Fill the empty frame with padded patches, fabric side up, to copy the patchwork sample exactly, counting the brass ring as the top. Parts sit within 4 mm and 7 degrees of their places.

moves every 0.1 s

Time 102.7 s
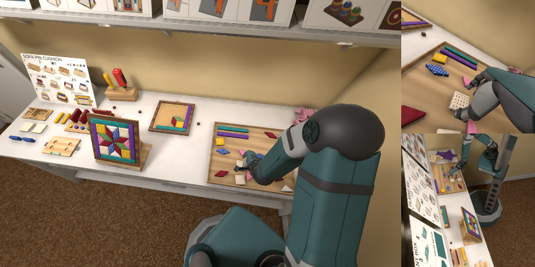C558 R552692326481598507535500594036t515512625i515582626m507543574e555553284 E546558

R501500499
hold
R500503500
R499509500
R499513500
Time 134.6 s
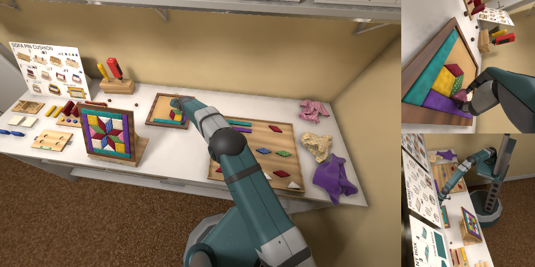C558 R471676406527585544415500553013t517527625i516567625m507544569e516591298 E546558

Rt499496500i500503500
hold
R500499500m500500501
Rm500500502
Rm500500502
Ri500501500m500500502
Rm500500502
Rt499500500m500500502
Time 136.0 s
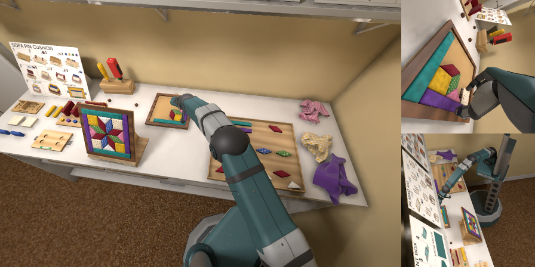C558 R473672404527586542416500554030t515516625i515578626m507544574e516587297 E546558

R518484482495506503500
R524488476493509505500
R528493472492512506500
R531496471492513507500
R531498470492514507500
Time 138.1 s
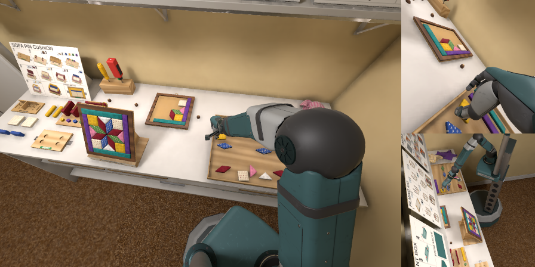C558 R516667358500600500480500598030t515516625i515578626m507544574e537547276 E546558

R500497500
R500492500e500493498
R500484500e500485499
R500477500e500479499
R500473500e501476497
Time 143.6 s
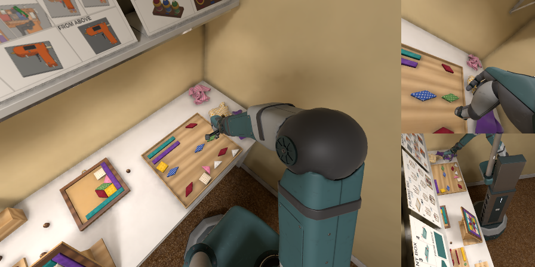C558 R516667358500600500479500598030t515516625i515578626m507544574e538546276 E546558

B500500527
R499500499 B500500536
R500500500 B500500544
R499500500 B500500552
B500500560
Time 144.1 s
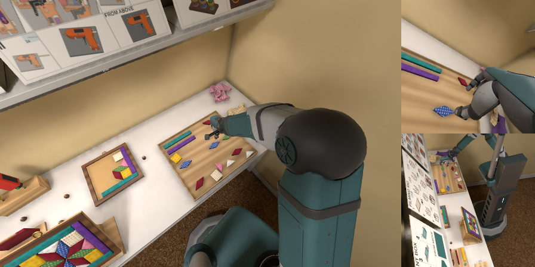C558 R516667358500600500479500598030t515516625i515578626m507544574e539546276 E546558

B500500566
B500500570
B500500574
B500500577
B500500580
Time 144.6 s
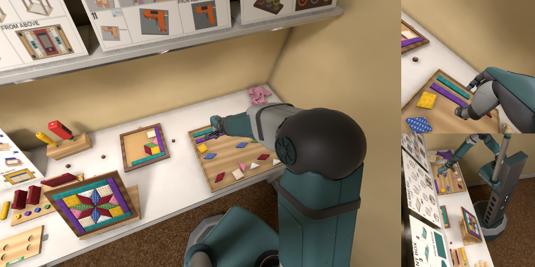C558 R516667358500600500479500598030t515516625i515578626m507544574e539546276 E546558

B500500582
R499499499 B500500582
B500500580
R500500500 B500500579
B500500576
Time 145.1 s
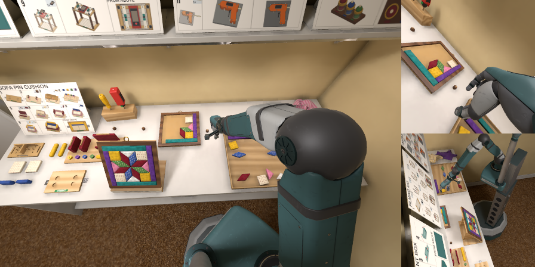C558 R516667358500600500479500598030t515516625i515578626m507544574e539546276 E546558

B500500572
B500500567
B500500561
B500500555
B500500548
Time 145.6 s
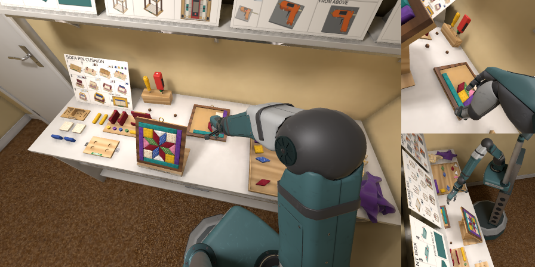C558 R516667358500600500479500598030t515516625i515578626m507544574e539546276 E546558

R501500500 B500500540
B500500532
B500500523
B499500514
R501500500
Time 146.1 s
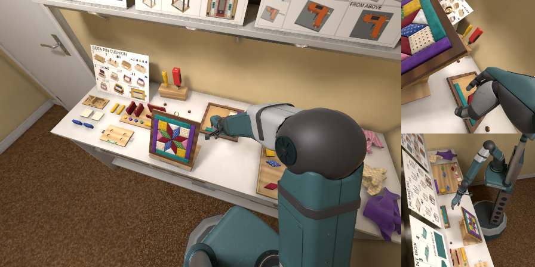C558 R516667358500600500479500598030t515516625i515578626m507544574e538546276 E546558

hold
hold
hold
hold
E497500
E479499
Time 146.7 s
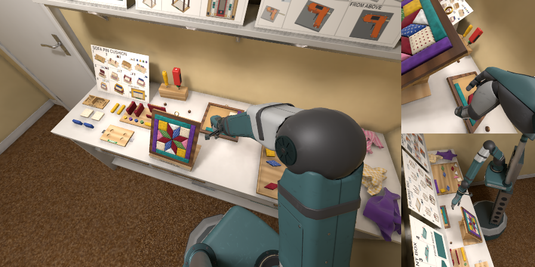C558 R516667358500600500479500598030t515516625i515578626m507544574e537546276 E546558

E448497
E415495
E393494
E389494
E404495
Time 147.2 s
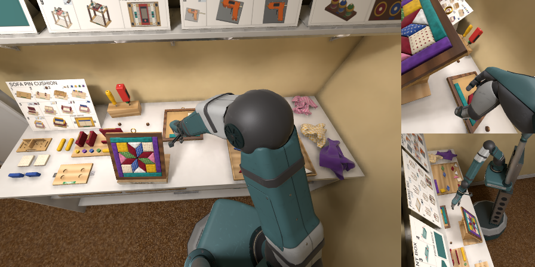C557 R462667354500600500441500581030t515516625i515578626m507544574e516547288 E522557

E436497
hold
hold
hold
hold
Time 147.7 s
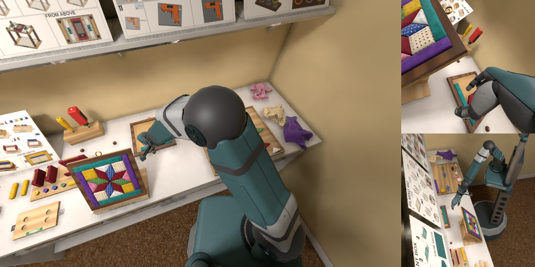C556 R436667343500600500424500565030t515516625i515578626m507544574e503547291 E509556

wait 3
Rt509505500i500508500m499499503
Rt537524495i502523498m498505525
Rt551546480i506548485m497543550
Rt541562463i509551476m502589536
Rt505565455i505536477m501596503
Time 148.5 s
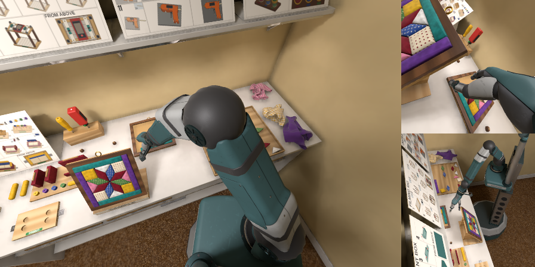C556 R436667344500600500424500565032t569559606i521625613m507587627e503547291 E509556

Rt487544468i505516487m497565477
Rt485523483i503506493
Rt493507495i502503496m498510490
Rt496502500
Rt497501501
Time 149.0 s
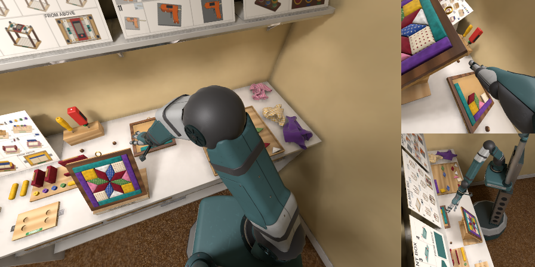C556 R436667343500600500424500566030t557603574i526643597m504653602e503547291 E509556

hold
Re498497502
R500501500t501499500e496496504
Re495496505
Rt499500500e495495505
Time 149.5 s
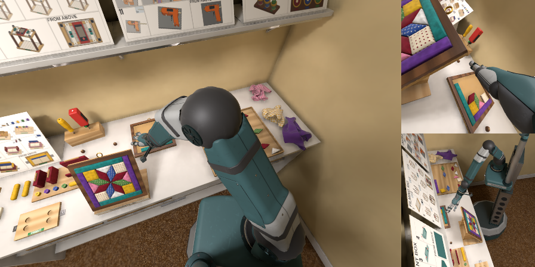C556 R436671343500600500424500565030t556603574i526643597m504653601e502549292 E509556

Rt499500500e494494505
Re493494506
Re493494506
Re492493507
Re491493507
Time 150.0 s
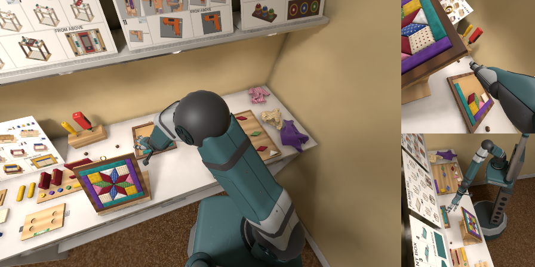C556 R436679343500600500424500565030t555604574i526643597m504653601e498553295 E509556

Re491493508
Re491493508
Re491493508
Re491494508
Re492494507
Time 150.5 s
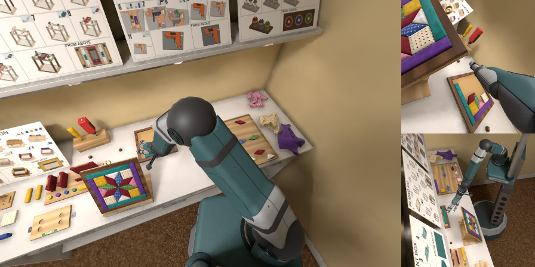C556 R436690344500600500424500565030t555604574i526643597m504653601e493561299 E509556

Re492495507
Re492495507
Re492495507
Re492495507
Re493495507
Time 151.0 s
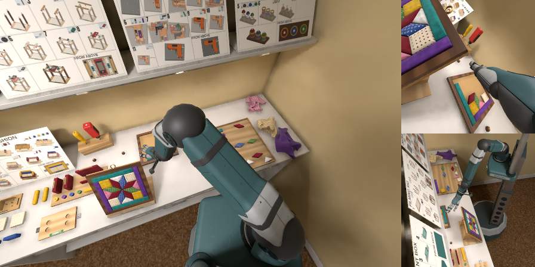C556 R436702343500600500424501565030t555604574i526643597m504653601e489569303 E509556

Re493496506
Re494496506
Re494496505
Re495497504
Re496497504
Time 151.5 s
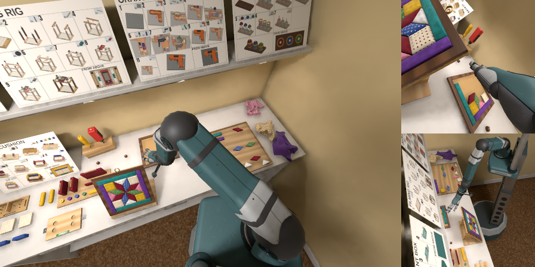C556 R436713343500600500424500565030t555604574i526643597m504653601e486578306 E509556

R501499500e497497503
Re498498502
hold
hold
R500498500e498498501
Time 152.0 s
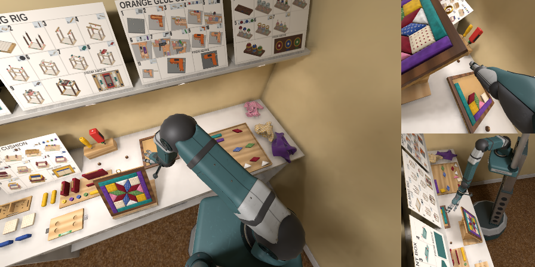C556 R436716343500600500424500566030t555604574i526643597m504653601e485581307 E509556

Re498497503
hold
hold
hold
R500499500
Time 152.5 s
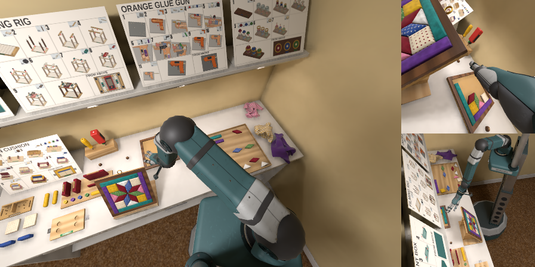C556 R436719343500600500424500566030t555604574i526643597m504653601e484584308 E509556

hold
R502497500
R505491499
R511486497499501499500
R520485496498502498500
R530487494497503497500
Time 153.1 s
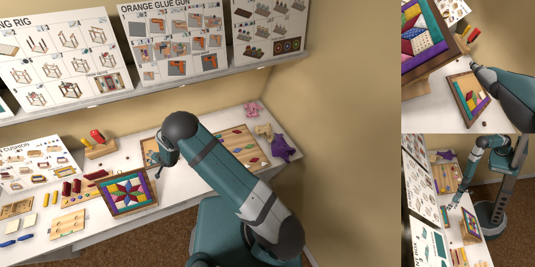C556 R441714342501600499426502567030t555604574i526643597m504653601e487578307 E509556

R539490492497505497500
R546492490496506496500
R550493490495506495500
R551494490495507495500
R552494489495507495500
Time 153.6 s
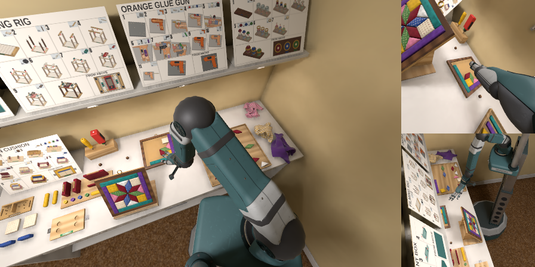C556 R466710336508599491434512574030t555604574i526643597m504653601e496568309 E509556

R552494489495508495500
R553494489495509495500
R553494490494510496500
R553494490494511496500
R553494490494512496500
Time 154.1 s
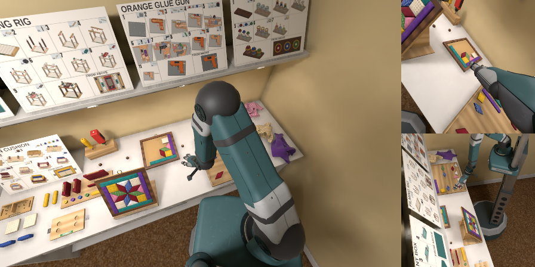C556 R494706329512597479449524583030t555604574i526643597m504653601e509560312 E509556

R554493490493513496500
R555494490493514496500
R554494491493515497500
R553494492493516497500
R551494494493517498500
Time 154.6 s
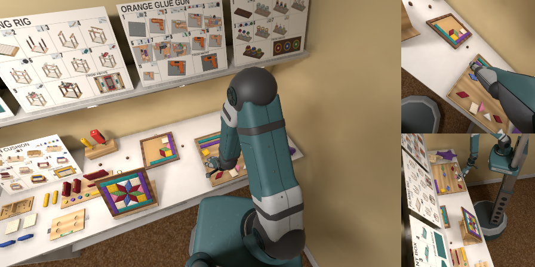C556 R521703322510593464475537589030t555604574i526643597m504653601e527555316 E509556

R548495495493517498500
R547496495493517499500
R545503496493517499500
R543514498494516500500
R533527499495513500500
